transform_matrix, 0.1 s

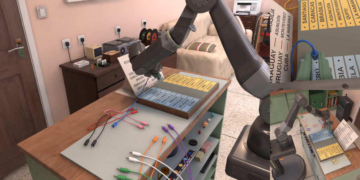R 610 -123 129, -1 -71 -71, -100 2 0, 12. Base. Camera 38 799 562, 56 -71 -43, -80 -60 -4
matrix: -0.009 -1.000 -0.012 0.610 -0.708 0.015 -0.706 -0.123 0.706 0.002 -0.708 0.129; gripper: 0.012
base: 0.000 0.000 0.000

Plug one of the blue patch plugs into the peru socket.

matrix: -0.010 -1.000 -0.009 0.609 -0.707 0.013 -0.707 -0.124 0.707 0.000 -0.707 0.105; gripper: 0.000
